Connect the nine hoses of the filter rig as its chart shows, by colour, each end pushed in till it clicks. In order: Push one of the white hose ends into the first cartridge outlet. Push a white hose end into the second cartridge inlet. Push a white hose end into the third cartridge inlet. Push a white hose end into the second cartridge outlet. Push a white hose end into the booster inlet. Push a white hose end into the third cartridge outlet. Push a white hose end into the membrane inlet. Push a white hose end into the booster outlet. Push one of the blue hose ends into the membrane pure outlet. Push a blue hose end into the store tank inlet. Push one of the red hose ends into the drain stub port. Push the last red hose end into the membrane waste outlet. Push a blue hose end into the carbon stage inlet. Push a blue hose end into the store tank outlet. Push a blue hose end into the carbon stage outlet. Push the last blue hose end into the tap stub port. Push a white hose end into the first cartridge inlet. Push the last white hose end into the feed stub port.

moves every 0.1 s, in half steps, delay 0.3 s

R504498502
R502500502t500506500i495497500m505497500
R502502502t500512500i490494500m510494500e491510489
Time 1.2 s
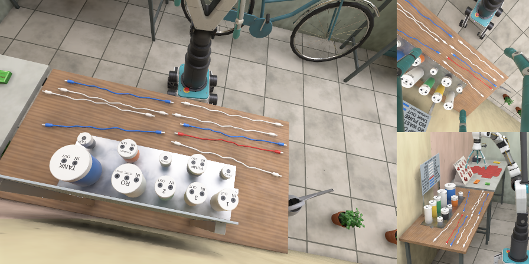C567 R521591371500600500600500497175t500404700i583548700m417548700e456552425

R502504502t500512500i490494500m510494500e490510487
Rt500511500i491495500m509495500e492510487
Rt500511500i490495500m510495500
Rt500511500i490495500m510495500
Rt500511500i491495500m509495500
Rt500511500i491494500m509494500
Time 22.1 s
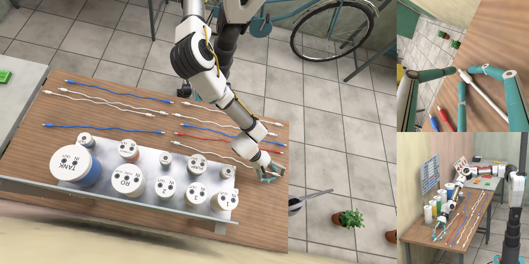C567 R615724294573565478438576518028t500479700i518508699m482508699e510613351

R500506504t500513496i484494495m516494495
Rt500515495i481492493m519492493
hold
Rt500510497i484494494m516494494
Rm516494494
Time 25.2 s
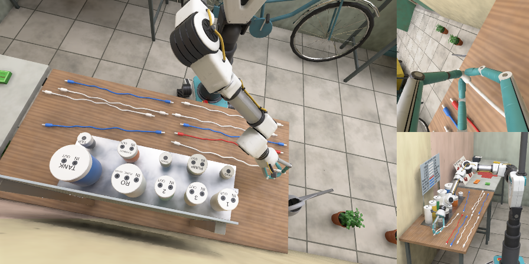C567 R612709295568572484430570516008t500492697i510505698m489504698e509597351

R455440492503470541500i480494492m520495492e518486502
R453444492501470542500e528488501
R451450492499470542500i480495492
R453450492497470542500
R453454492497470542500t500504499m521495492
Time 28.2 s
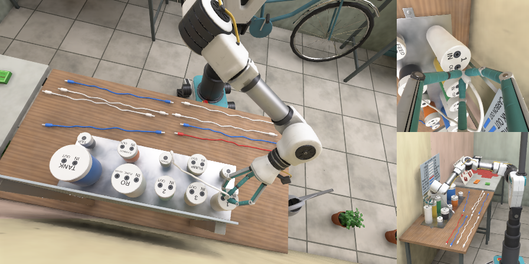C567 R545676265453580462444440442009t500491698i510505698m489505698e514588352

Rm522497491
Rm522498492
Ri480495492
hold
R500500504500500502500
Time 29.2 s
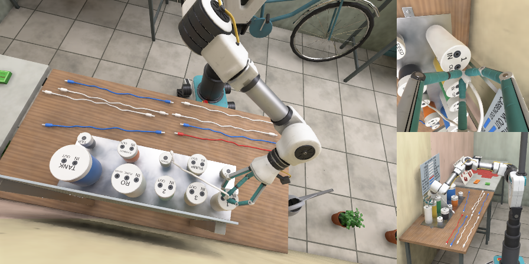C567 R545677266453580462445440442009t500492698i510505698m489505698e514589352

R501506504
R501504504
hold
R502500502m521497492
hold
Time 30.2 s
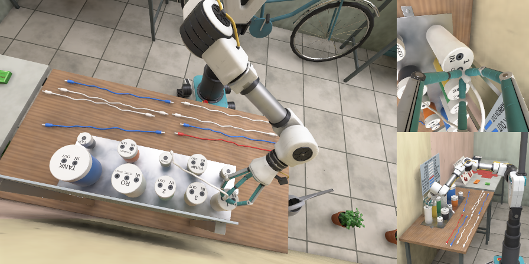C567 R545679265452579462445439442009t500492698i510505698m489505698e515590351

R501506504t500504499i475493489m527495489
R501510504
R501512504i476494490m525496490
R502512502
R502512502i477493490
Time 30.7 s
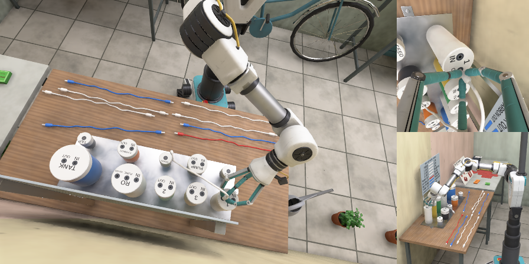C567 R545680266452579462445439442008t500492698i510505698m489505698e515591351

hold
hold
R500500500
R500494502t500501499i482494493m519495493
R500492500t500501500i494498498m507499498
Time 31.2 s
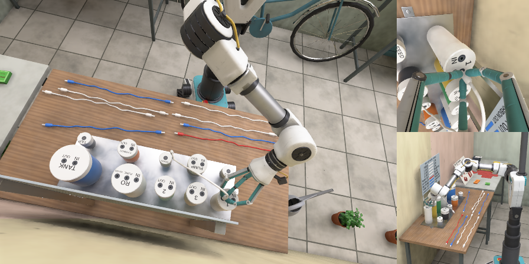C567 R545681266452579462445439443008t500494697i510507697m489506698e515592351

Rt500499500i500501500m500501500
R502494502i501501500m499501500
Rt500498500i501501500m499501500
Rt500498500i501501500m499502500
Rt500498500i501501500
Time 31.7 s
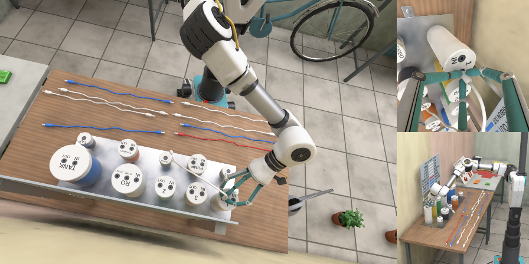C567 R545681266452579462445439442010t500492698i511507698m488506698e515592351

hold
R502496502500500498500i499500500m500501499
R500490500505504491500i498499500
R496482498510506481500
R493474495513510473500
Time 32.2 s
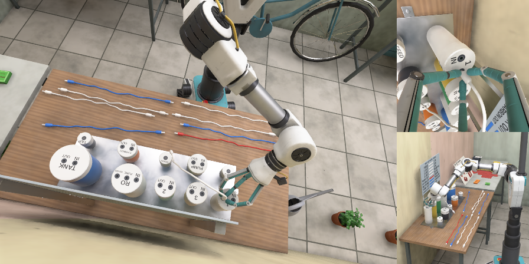C567 R545681266452579462445439442015t500490697i513508698m486508699e515592351

R491472495516510470500m501500500
R493472495516510470500e472494501
R493474495514510469500e476494501
R496482498511508479500t500496500i501501500
Rt500495501i502501501m500500501
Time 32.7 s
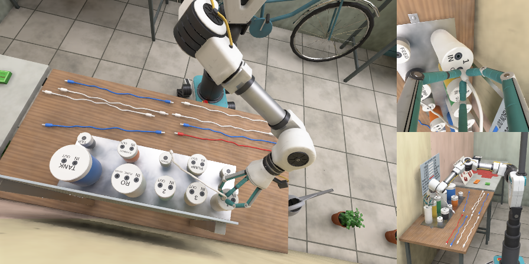C567 R544679265461587470436451441014t500490697i511507698m485509698e510590351

R502496502t500494501i503501501m499500501
R502496502500500498500t500499502i501500502
Rt500502501i498498501m502498501
hold
Rt500505500i495497500m503498500
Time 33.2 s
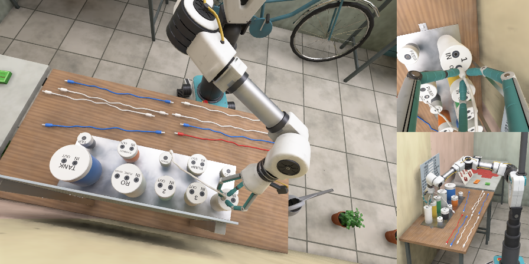C567 R544676265472593478427464442019t500485698i513508698m486509699e507589352

Rt500504500i496498500m504498500
Rt500504500i496498500m504498500
Rt500505500i495497500m504498500
Rt500500501m500499500
Rt500501499i498499499m502498499
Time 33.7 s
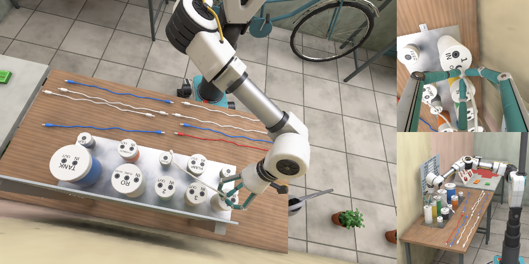C567 R544676265473594478427465442010t500489699i509505700m488507699e507589352

Rt500508497i490494496m512493496
R502500502t500509497
R503506504
R503514504i490495496
R503520504
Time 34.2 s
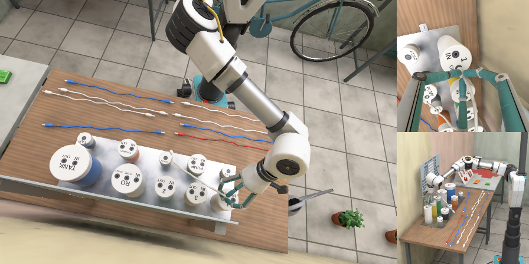C567 R544676265473594478427465442006t500491699i507504700m489506700e507589352

R503526504
R501530504
R501534506
R501536506
R501538504
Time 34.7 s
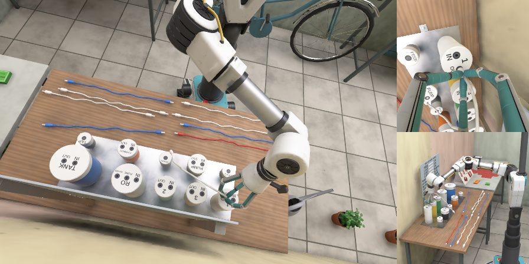C567 R544677265473593477427464442004t500495698i507504700m491507700e507590351

hold
hold
hold
R500508504
R501490504m510491496
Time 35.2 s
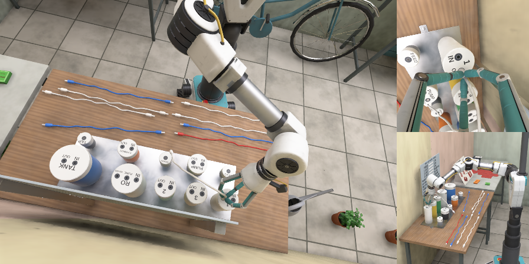C567 R545678265472593476427464442004t500496698i507506699m490508700e507591351

R501486504t500498500i495495497m506494497
Rt500490501i504501499m498499499
Rt500485501i510505500m493503500
Rt500486501i511507500m491504500
Rt500493501i508505501
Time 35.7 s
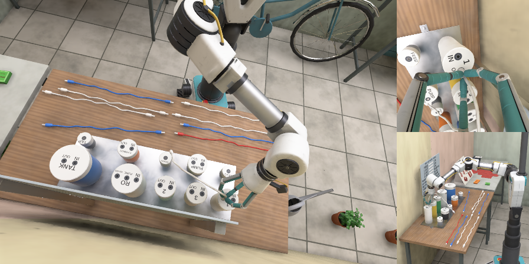C567 R545678265472593477427464442004t500495698i507504699m490507700e507591351

R502496502m497501500
hold
hold
Ri499500500
hold
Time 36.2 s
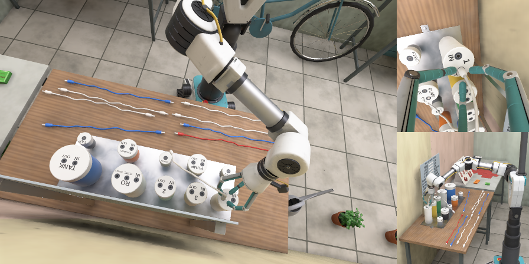C567 R545677265473594477427465442029t500479700i518510699m482510699e507590351

hold
R509488509t500499500i501500500m500501500
R518476516e510484501
R529462526
R536454535
R538450549502498502500
R534456567503494504500
R515478589505488507500
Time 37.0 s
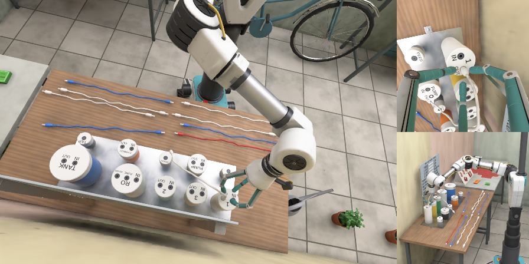C567 R548673268473594477427465442030t500478700i518511700m482511699e507588352

R493504608507482511500e446472512
R469530617508478513500e432478514
R457548622510474515500e434490512
R451558619512472516500e434500512
R446566614512470518500e438510511
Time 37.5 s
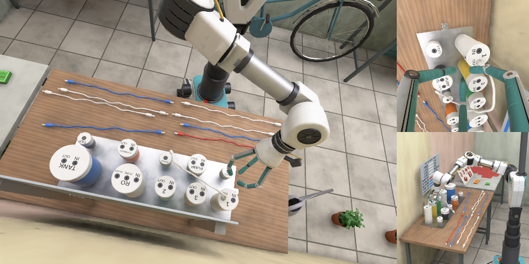C567 R551669283470593477433463436030t500478700i519511700m482511699e502580354

R442570610512470520500e446512510
R437576605510470519500e451518508
R432582596510470519500e453528506
R427586586508470519500e443556505
R421592571508470519500e433586506
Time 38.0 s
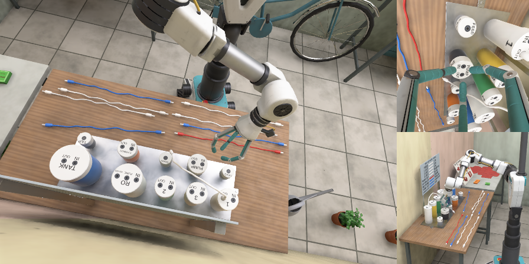C567 R540681306464590477452461421030t500478700i519511700m482511699e489579356

R417596556506472519500e420614512
R414596540504476519500e421616519
R418594526502480516500e429608523
R425578507501484512500e436590528
R432564494501488508500e442576531
